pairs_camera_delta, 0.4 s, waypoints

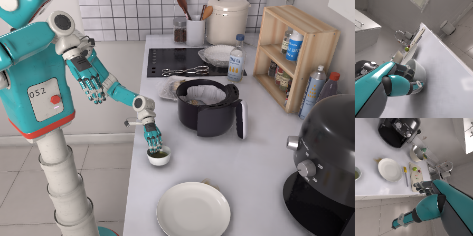R -204 -61 718, 0 81 59, 74 40 -55, 63, tips 10 -8 81, 14 69 82, 3 70 83, -8 70 80, -19 69 68. L -84 109 989, 13 96 25, -29 -20 94, 2, tips 10 -26 83, 14 -42 83, 3 -34 84, -8 -33 81, -19 -35 73. Camera 696, 0 -81 -59

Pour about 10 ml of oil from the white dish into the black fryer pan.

R: position x=+0 y=+0 z=+0 rotation rx=+0.0 ry=+0.0 rz=-0.1 | L: position x=+1 y=-17 z=-11 rotation rx=+0.0 ry=-1.3 rz=-0.8 grip=-2 thumb thumb_x=+1 thumb_y=-18 thumb_z=-9 index index_x=-1 index_y=+11 index_z=-3 middle middle_x=+1 middle_y=+7 middle_z=-4 ring ring_x=+1 ring_y=+4 ring_z=-2 little little_x=+1 little_y=+2 little_z=+0
